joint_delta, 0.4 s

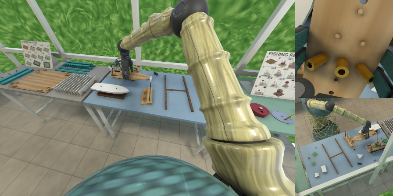R joints 123 2 35 70 -34 -63 -33, 892 28 947, 0 0 -100, 94 -35 0, 101. Torso joints 557. Base. Camera 131 -13 1408, 70 -12 -71, -16 -99 0

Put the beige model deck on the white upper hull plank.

R479428525455515491554490
